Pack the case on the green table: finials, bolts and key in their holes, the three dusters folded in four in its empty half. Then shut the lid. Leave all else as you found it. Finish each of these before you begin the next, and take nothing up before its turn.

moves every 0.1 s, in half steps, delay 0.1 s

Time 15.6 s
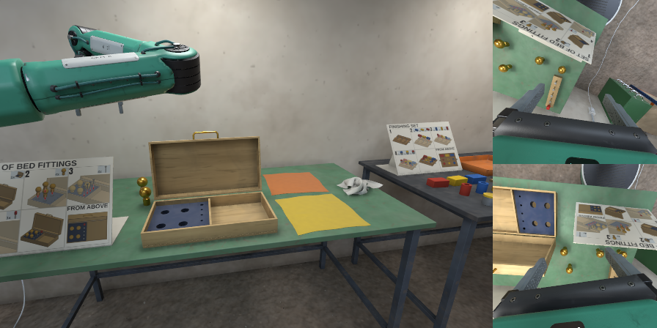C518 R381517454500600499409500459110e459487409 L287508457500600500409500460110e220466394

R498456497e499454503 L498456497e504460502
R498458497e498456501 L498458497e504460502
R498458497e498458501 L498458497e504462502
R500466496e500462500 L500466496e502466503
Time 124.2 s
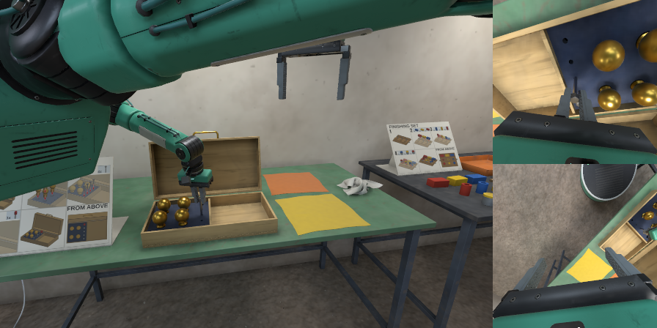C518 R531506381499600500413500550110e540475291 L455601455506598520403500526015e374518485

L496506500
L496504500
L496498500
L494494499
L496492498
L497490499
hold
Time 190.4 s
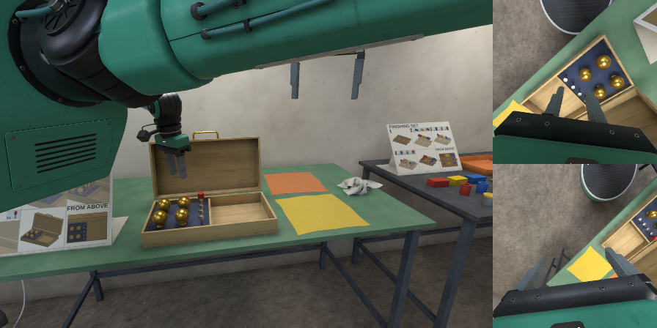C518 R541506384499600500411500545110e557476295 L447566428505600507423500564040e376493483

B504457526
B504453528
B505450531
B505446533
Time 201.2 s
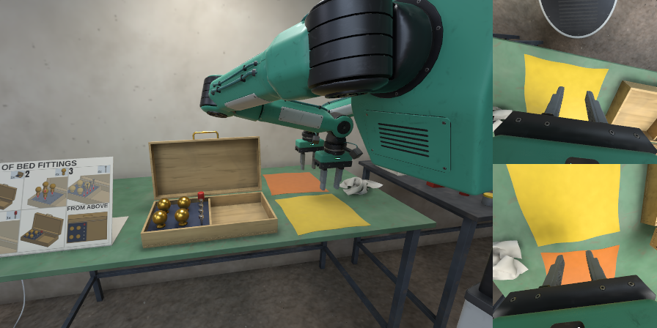C518 R565591503500600502402500483041e653508487 L570589441499600504401500483040e484509425

R494572499498500501500e474538493 L523580502496500500500
R494572499497500499500e473534491 L520580502496500498500
R497572499 L515580502496500498500
R498570497 L510576501e523542495
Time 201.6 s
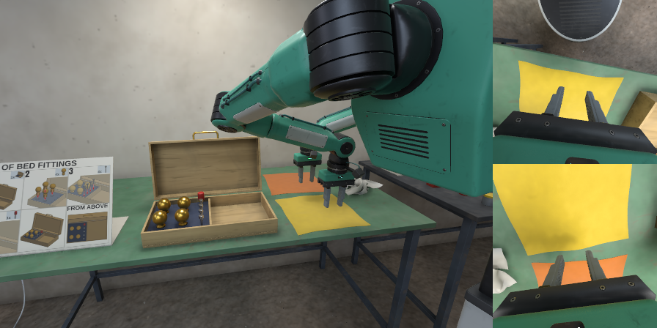C518 R564607503500600500402500483041e648516485 L575606442500600500402500483040e491520425

R499564498 L506568498e520536494
R499550498 L502552499
R501536497 L499536498
R501518497 L499518498
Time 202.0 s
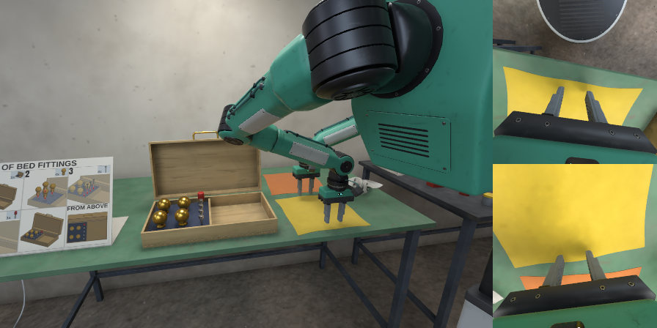C518 R563619503500600500402500483041e645523483 L576619443500600500401500483040e494527424

hold
hold
hold
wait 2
R500496496
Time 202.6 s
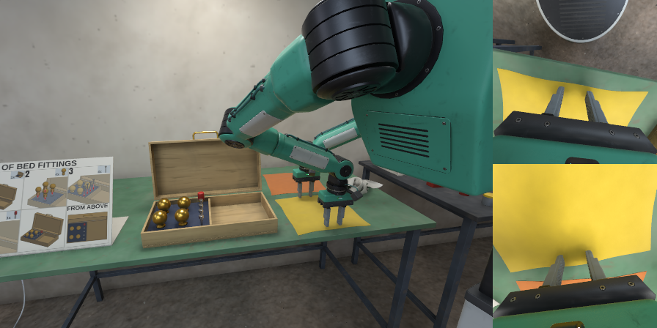C518 R563621503500600500401500483041e645523483 L576621443500600500401500483040e494527423

hold
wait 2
R499500498 L499502498
R499504498 L499504498
R501508497 L501508497
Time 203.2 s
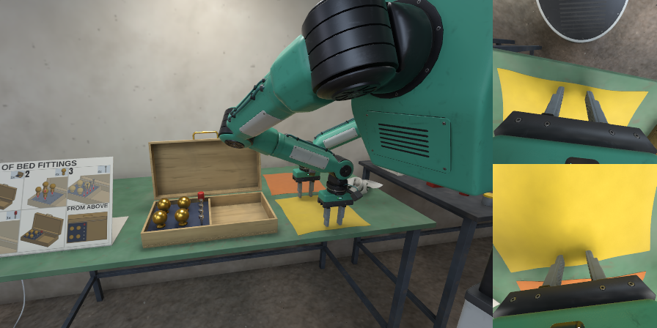C518 R563621503500600500401500483041e645523482 L576621443500600500401500483040e494528423

R501510497 L501510497
R502510499 L501510497
R500508500 L499508498
R502508499499500498500
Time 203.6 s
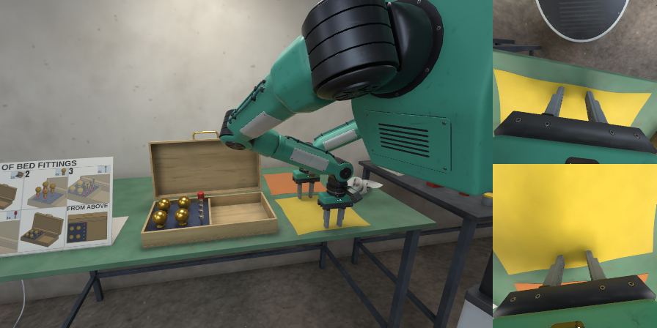C518 R563622503499600500402500483041e645524482 L576623443500600500401500483040e495529423

hold
hold
R502506499 L499506498
R502504499 L499504498
R502502499
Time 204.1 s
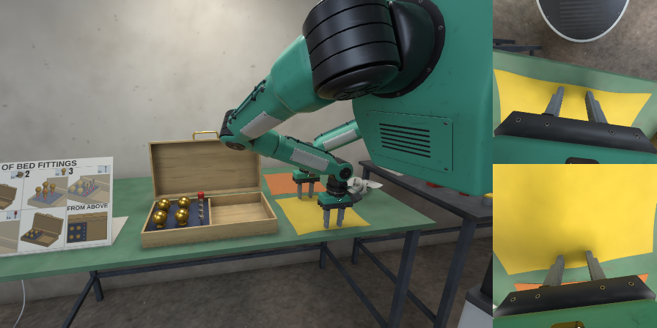C518 R563622503500600500402500483041e644524482 L576623443500600500401500483040e494529423

R502500499 L499502498
hold
hold
R501500497500500500490 L501502497501500502490
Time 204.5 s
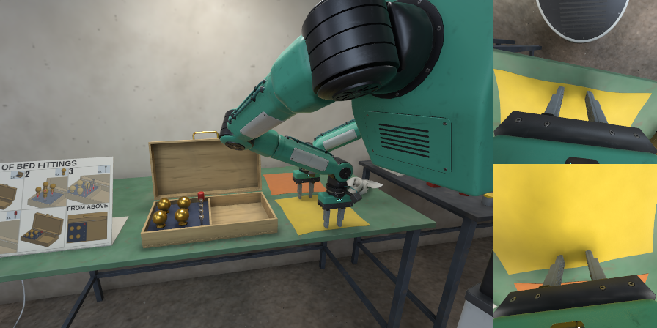C518 R563622503500600500402500483041e644524482 L576623443500600500401500483040e494529423

R499500498500500500490 L501502497501500502490
R502500499502500499490 L498502497500500500490
R502500499502500499490 L498502497500500500490
R502500499500500500490 L500502496500500500490
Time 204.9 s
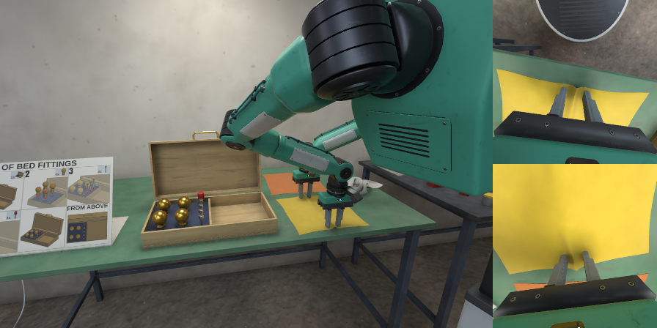C518 R563622503500600500402500482021e645524482 L576623443500600500401500483020e494529423

R501500497500502500490 L500502496500500500490
R501500497500502500495 L500502496500500500494
R499500498499500498495 L500502496500500500495
R500500500499500498495
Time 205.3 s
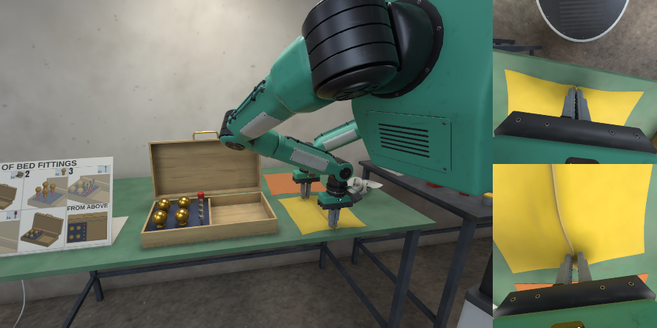C518 R563622503500600500401500483003e644524482 L576623443500600500401500483002e494529423

hold
hold
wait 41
R501490497 L501492497
R501480497 L501482497
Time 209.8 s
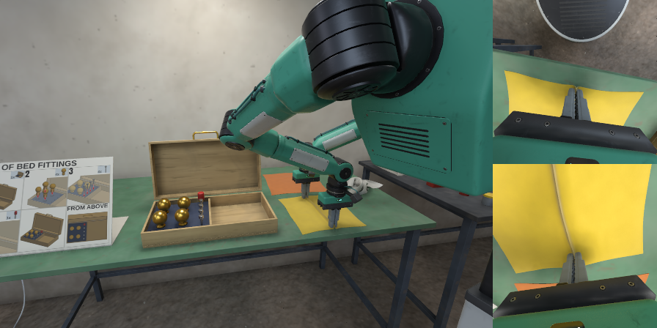C518 R563622503500600499401500483003e644524482 L576622443500600500401500483002e494529423

R499464498 L501466497
R499454498e506474510 L500456496e492472510
R499446498e507468512 L500446496
R501442497 L501442497
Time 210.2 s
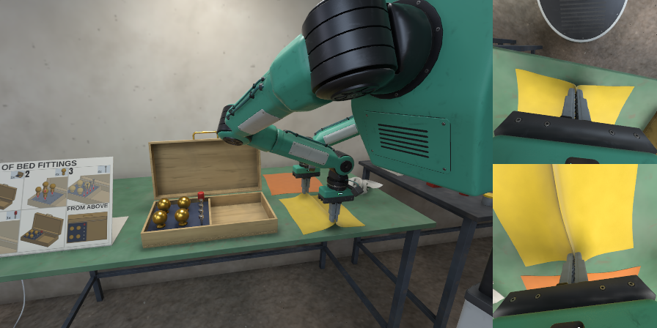C518 R563614503500600500401500483003e647519484 L576614443500600500401500483002e492523424

R499438498 L501440497
R499438498 L501440497
R502438499 L501440497
R506442498 L506440498e496464509
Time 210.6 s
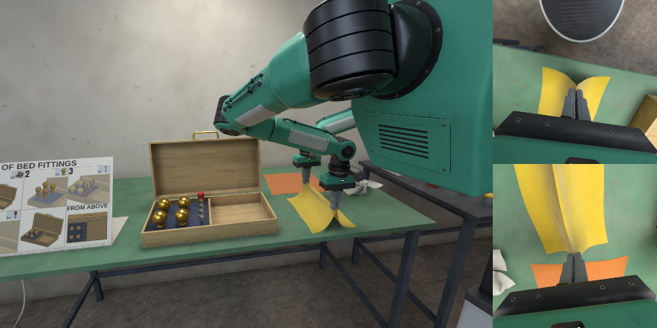C518 R564601503500600500401500483003e650513486 L576602443500600500401500483002e490517426

R514444500 L515444498
R524446501 L524446501
R535452504e534470505 L534454502
R541460505 L544460506
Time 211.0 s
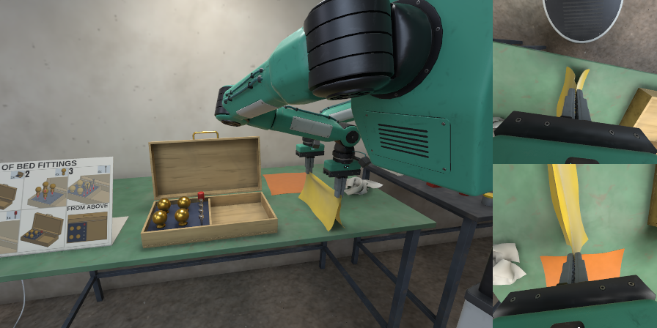C518 R568590504500600500401500483003e656507487 L581591443500600500401500483002e493511429

R549470507 L551472506
R552478507 L554478506
R551482506 L551482506
R545484504 L545484504e543494515
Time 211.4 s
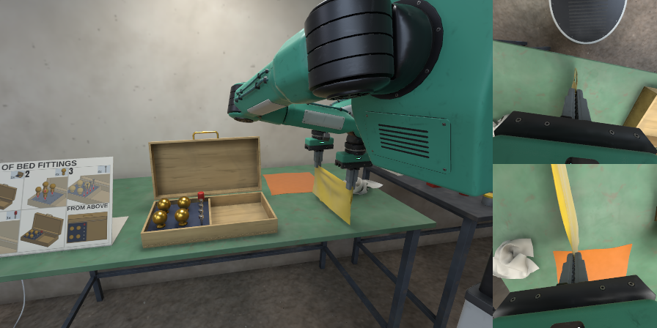C518 R579585506500600500402500483003e667503486 L591586445500600500401500483002e502511433

R535488504 L534488502
R523490502 L524490501
R512494500 L512494500
hold
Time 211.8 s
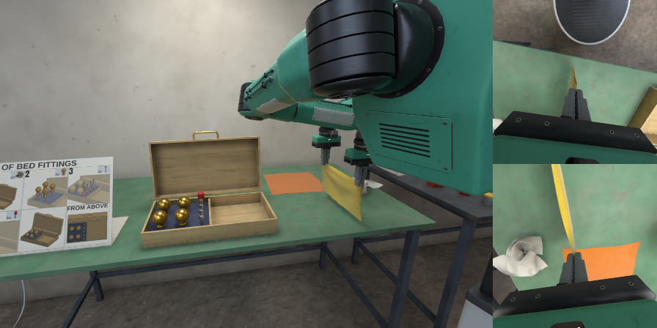C518 R584584507500600500402500483003e672502485 L597584446500600500401500483002e508510434

hold
hold
hold
hold
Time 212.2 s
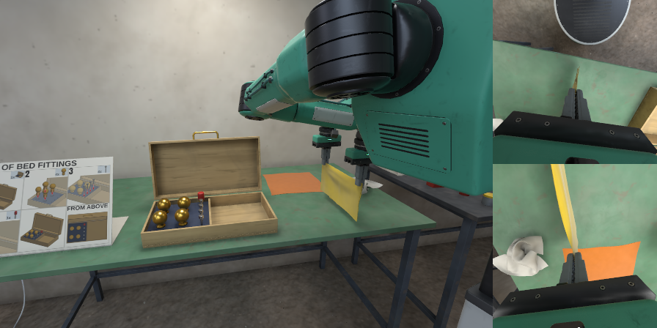C518 R584584507500600500402500483003e672502485 L597584446500600500401500483002e508510434

hold
hold
hold
hold
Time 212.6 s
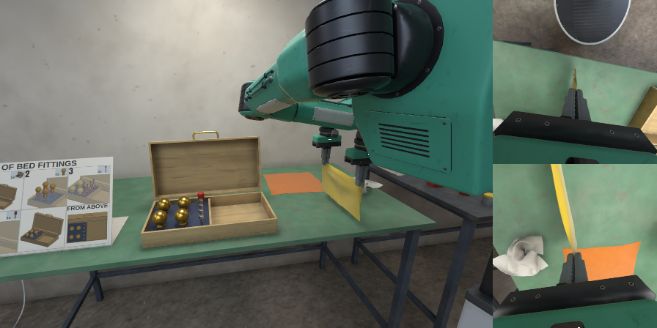C518 R585584507500600500401500483003e672502485 L597584446500600500401500483002e508510434

hold
hold
hold
hold
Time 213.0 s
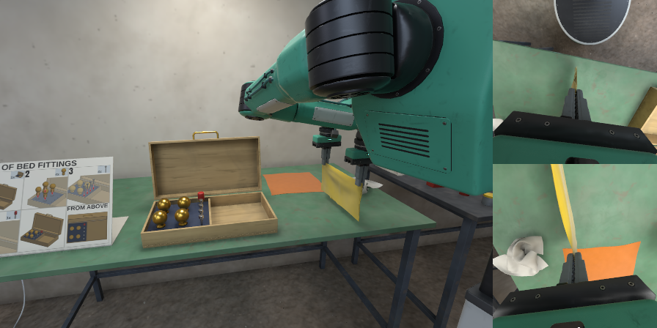C518 R585584507500600500401500483003e672502485 L597584446500600500401500483002e507510434

hold
hold
hold
hold
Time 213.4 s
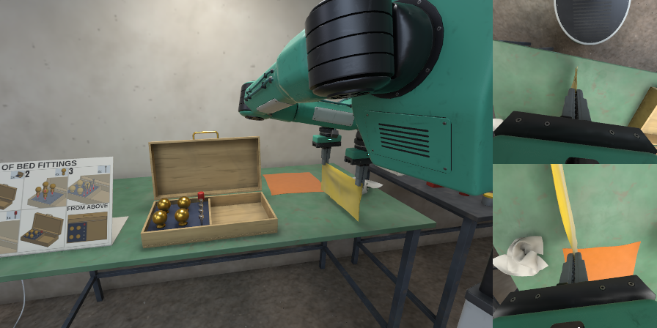C518 R584584507500600500401500483003e672502485 L597584446500600500401500483002e507510434

hold
R506500498 L506500498
R514502500 L516502499
R525504503 L526506500
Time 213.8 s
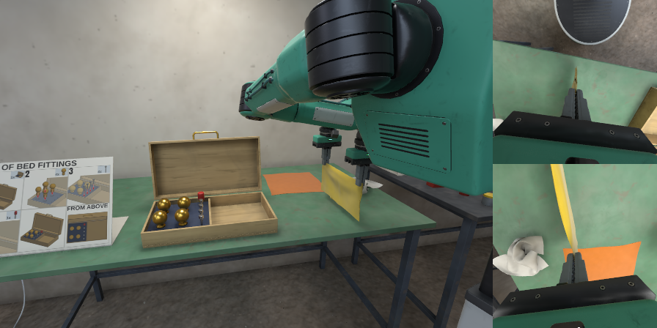C518 R586584507500600500401500483003e673502485 L598585447500600500401500483002e509510435

R533508503 L533508503
R533516503502500499500 L533516503501500497500
R527526502504500495500e508504497 L527526502501500494500
R509534499504500491500e483508503 L509534499502500492500
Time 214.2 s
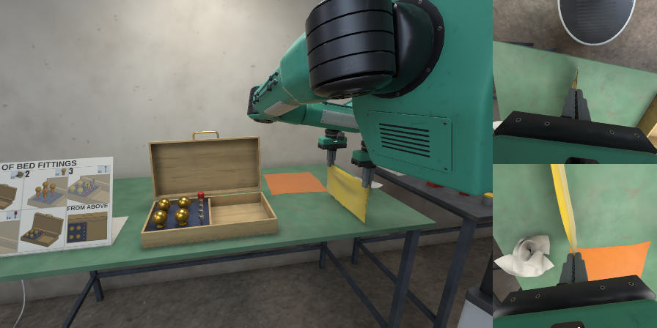C518 R593588508501600501401502483003e677503484 L605588448501600500401501483002e515514435

R491536496502500489500e460514508 L491538496502500489500
R478536495501500487500 L476536496501500487500
R472534494503500486500 L471536492501500487500
R470530493504500488500 L469532491504500488500
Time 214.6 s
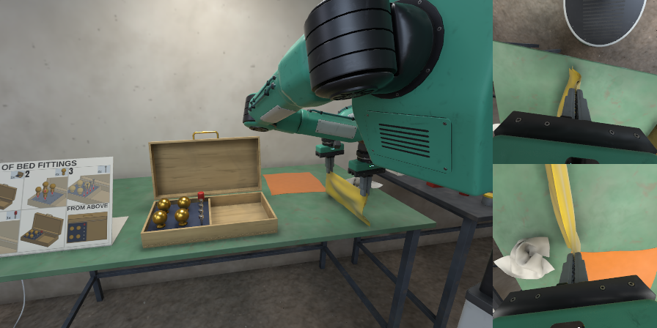C518 R589596508510599502402510483003e668506486 L602596447509600501402510483002e508519432

R469526491502500489500 L469530491504500488500e451516479
R470526493502500489500 L467528493501500487500
R467526493504500488500 L466528491501500487500
R465528494503500486500 L464528492501500487500
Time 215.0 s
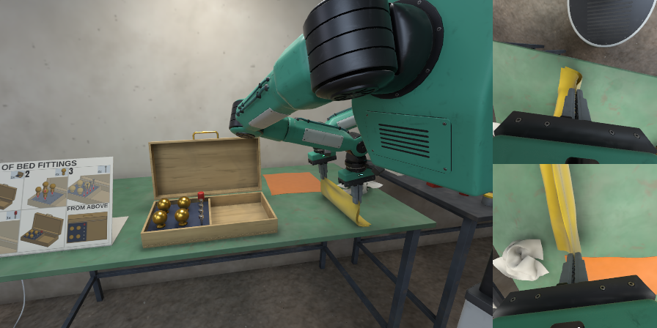C518 R583602507518598504403519483003e657510486 L595603446518598503403519483002e498523427

R464526492503500486500 L464526492502500489500
R464524492502500489500 L464526492502500489500
R465522494502500489500 L464526492503500486500
R465522494504500488500e428516491 L463526490503500486500
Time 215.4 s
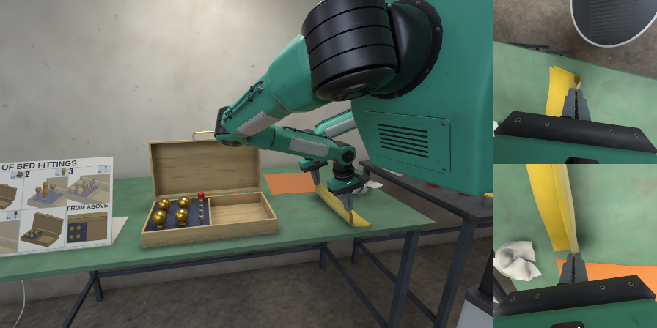C518 R575608505527596505405527484003e644514485 L588608445527596505405527483002e488527420

R462522493504500488500 L461522491502500489500
R462520493504500488500 L463522490502500489500e459506469
R464522492502500489500 L463524490501500487500
R464522492502500489500 L461524491501500487500
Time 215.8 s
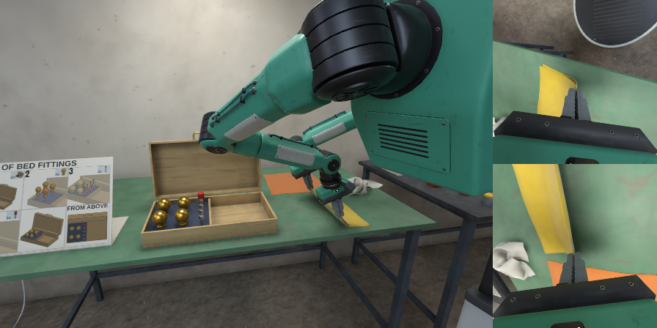C518 R568613504535593506408536484003e630518483 L580613443535593506408536484002e479529413

R464520492502500489500 L462522493502500489500
R465518494502500489500 L467520493502500489500
R471516495504500491500 L471518492501500490500
R478512495505500492500 L477514493500500493500
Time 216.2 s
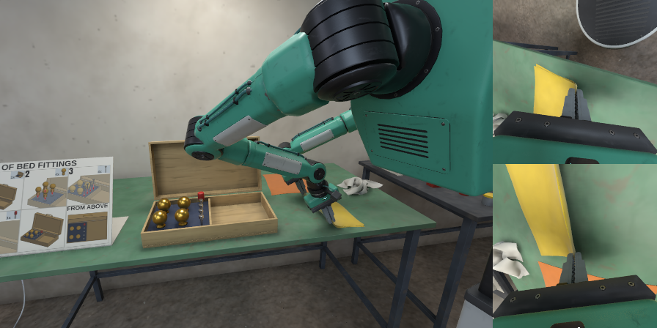C518 R560617503542590507411543485003e617523477 L573618442543590508411543484002e472531406

R486508497 L482508495501500494500
R493504497501498497500 L492504495
hold
hold
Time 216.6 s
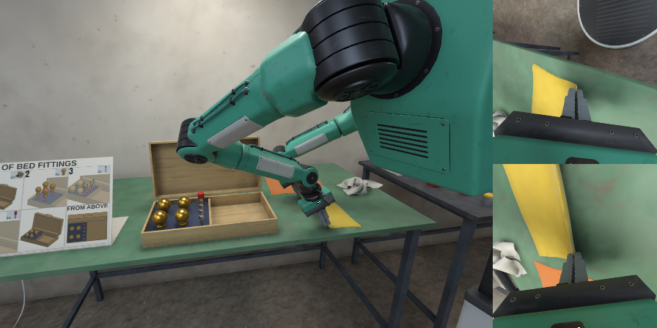C518 R558619502545589508412546485003e613524475 L571619442545589508412546485002e469532403

hold
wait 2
R503498501 L505498497
hold
hold
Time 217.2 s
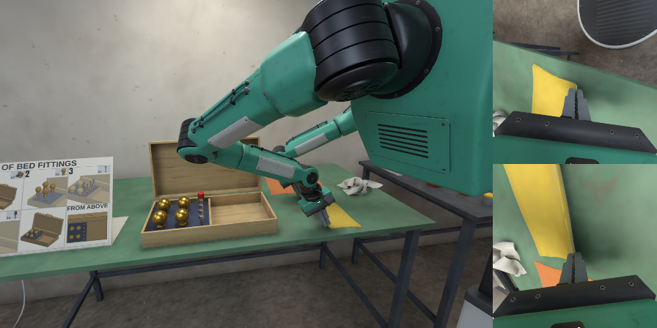C518 R558619502545589508412545485003e613524475 L571619442545589508412546485002e470532403

hold
R503498501500502500520 L501500497500502500519
hold
R501498497500500500500
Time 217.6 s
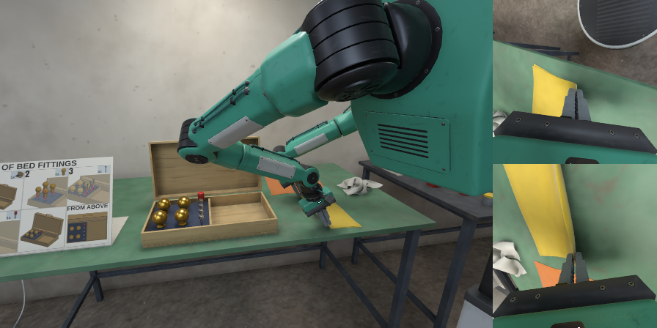C518 R559619503545589508412545485023e613524475 L571620442545589508412546485019e470532403

R501498497 L502498499
hold
hold
R493486497499500503500 L493486497499500503500
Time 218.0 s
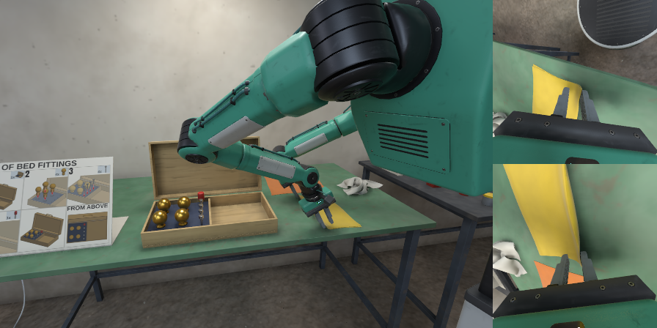C518 R558619503545589508412546485023e613524475 L571619442545589508412546485021e470532403

R487472494499500506500 L483472496499500506500
R485458495498494508500e512472516 L475458497499504510500e486458511
R491456494496488512500e526466522 L473454498501510513500e488450519
R508462497495482515500 L478460502502518515500
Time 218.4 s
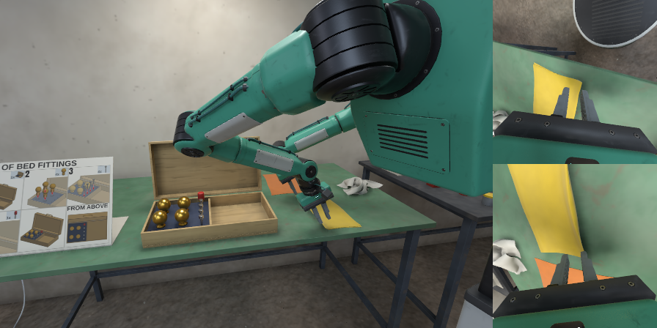C518 R555612502539592508410540481023e616519478 L566612441540592507409540488021e467525405

R527472497494476516500 L483472503505524516500
R535478499494472516500 L486478509507528515500
R535478499494472513500 L486478509507528515500
R534480498494472513500 L486478509505526516500
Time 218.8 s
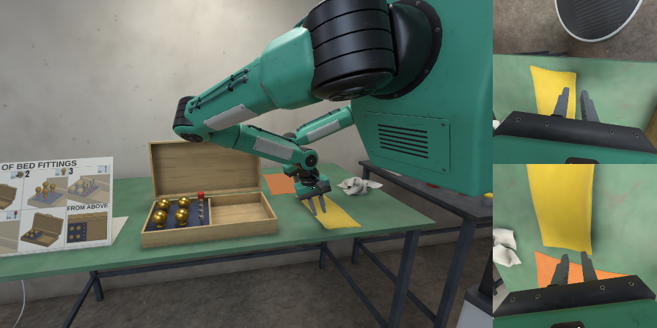C518 R562607502527596511412529463023e631514484 L563607443531595504405530507021e467517409

R533480496494472513500 L487478506505526516500
R534480498492472514500 L485478507507526515500
R533478500492472514500 L486478509507526515500e512462523
R534478498494474513500 L486478509505526516500
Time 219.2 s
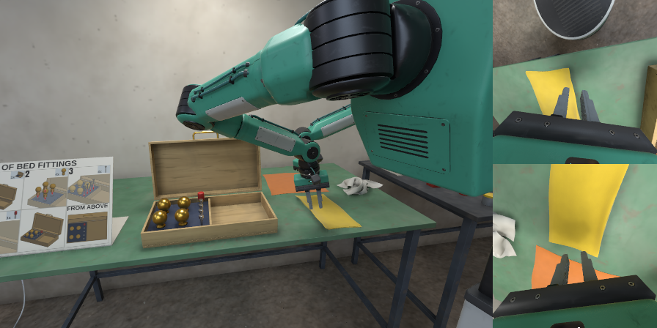C518 R568603502515598511419518444023e646510487 L560603445521598504405520526021e469510414

R534478498495474515500e561482504 L486478509504528514500
R534480498495472515500e562482501 L486478509506528513500
R534480498494472513500 L485478510507526515500
R532480494494472513500 L485478507507526515500
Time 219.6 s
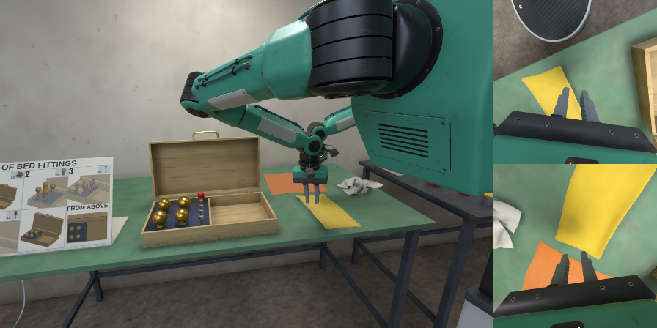C518 R575599502502600509430508429023e659506487 L557599447512599505411509545021e472503418

R531480492494472513500 L488478510506526513500
R531482485495470510500 L492482514505528508500
R529484479495470508500 L496484519503530505500
R525488472499470506500 L499488524503530501500
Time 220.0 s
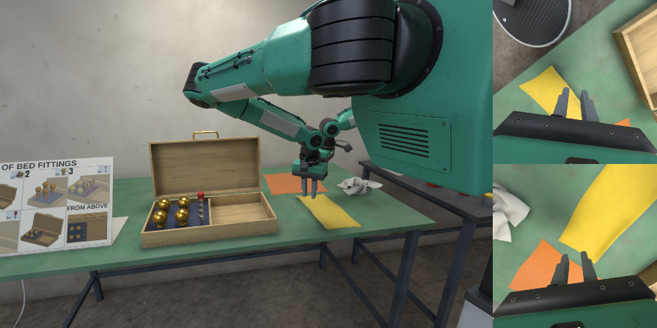C518 R582595500493600505447500415023e672504485 L555595451507600506422501562021e474497420

R522490467500470504500 L504490528503530498500
R523492464501468502500 L505492527502532496500e510490508
R523492464501468502500 L505492527502532496500e510490508
R523492464501468502500 L505490527502530496500e510490508
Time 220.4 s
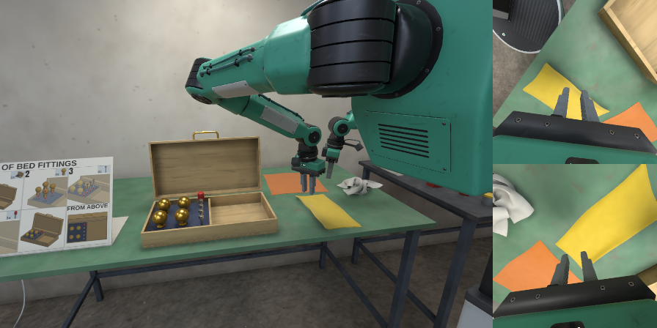C518 R586594494489599504467500406023e679503483 L556594457510599506438502578021e475495421

R523492464499470503500e526488493 L504490528503530498500e510498508
R523490464499470503500 L504490528503532498500e509498506
R523490464499468503500 L504492526501532497500
R521492463499468503500 L505492527501532497500
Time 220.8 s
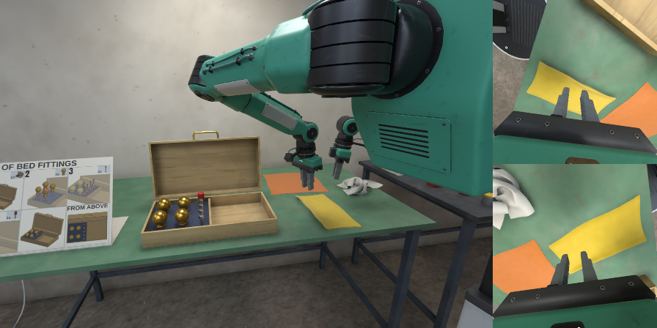C518 R592592487486599501489500401023e685500482 L557592463514599505457501590021e477494422

R521492466500470504500 L505490527502530496500
R519492467500472504500 L503492524503528498500
R519492469501474502500 L501492521503526498500
R515494474501480502500 L502494515502520499500
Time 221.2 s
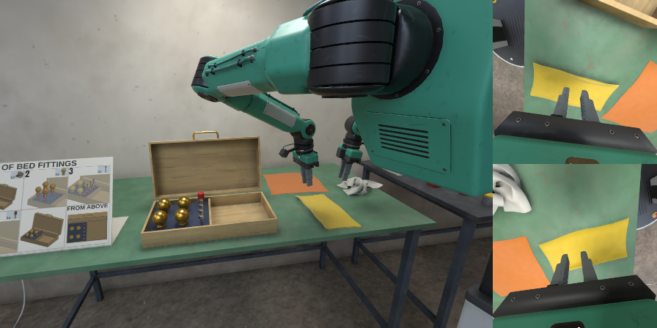C518 R596591480484599499510500401023e691500479 L558591469516599503477501597021e478495423

R510496482498486501500 L500496512502514499500
R504496488498492501500 L500498504
hold
hold
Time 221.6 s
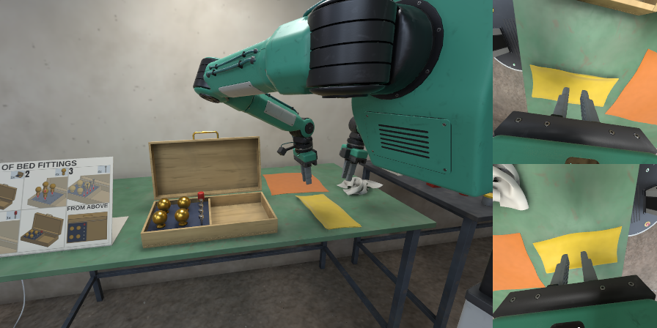C518 R597590478483598497517500401023e693499478 L558591471517599503483500599021e479495424

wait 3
R498500497 L496498498
hold
R498498497
hold
